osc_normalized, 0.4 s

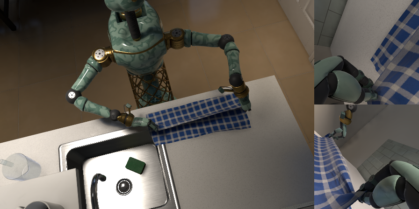R 430 -18 978, 30 54 -79, 39 68 62, 0, tips 9 38 104, 18 38 104, 2 43 108. L 433 427 977, -21 31 -93, -98 -14 17, 0, tips 12 -33 105, 18 -41 105, 4 -39 106. Camera 874 36 2182, -42 -1 -91, 21 97 -11

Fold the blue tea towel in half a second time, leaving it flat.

[0.150, -0.107, -0.127, 0.000, 0.000, 0.000, 1.00, 0.000, 0.000, 0.000, 0.000, 0.000, 0.000, 0.000, 0.000, 0.000, 0.220, -0.106, -0.135, 0.035, 0.084, -0.035, 1.00, 0.000, 0.000, 0.000, 0.000, 0.000, 0.000, 0.000, 0.000, 0.000]
